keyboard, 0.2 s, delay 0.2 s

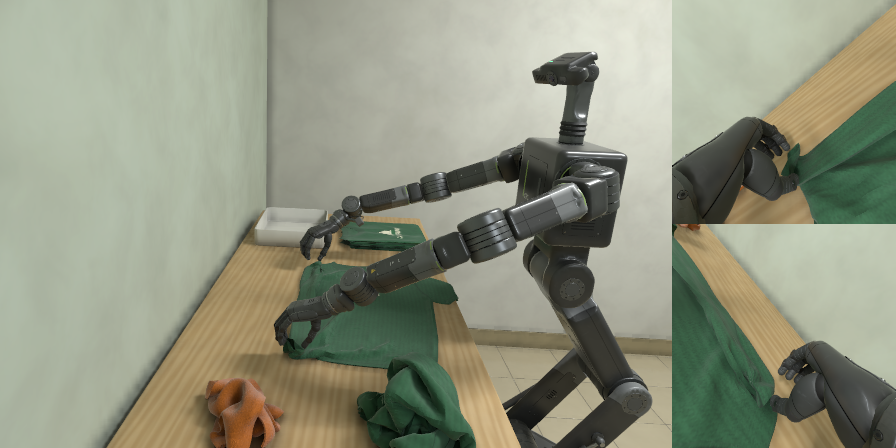R -48 627 1662, -23 97 -11, -86 -25 -44, 32, tips 15 24 124, 21 70 125, 4 71 125, -13 71 122, -27 73 110. L -72 627 1089, -25 97 3, 96 26 -13, 36, tips 15 -20 124, 21 -71 125, 4 -71 125, -13 -71 122, -27 -73 109. Base. Camera 678, 1 29 96, 100 -5 0

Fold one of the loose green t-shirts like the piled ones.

R> d2 r13 z22 thumb 0 -7 0 index 0 7 0 middle 0 7 0 ring 0 7 0 little 0 7 0 L> d2 r13 z19 thumb 0 6 0 index 0 -6 0 middle 0 -5 0 ring 0 -5 0 little 0 -5 0
